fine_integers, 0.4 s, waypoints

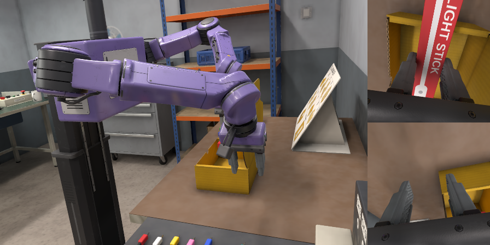R 585 -214 128, 0 37 -93, -100 0 0, 52. L 474 67 114, 0 0 -100, 100 -1 0, 37. Base. Camera 729 -882 443, -39 88 -27, 92 38 -9
58494,-21439,12831,-20111,20116,3873,5169,47400,6743,11401,-22330,-22042,-3,3716,0,0,0

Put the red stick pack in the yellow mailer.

58487,-21435,12856,-20108,20112,3876,5169,47750,-92,11423,-22188,-22287,71,3473,0,0,5
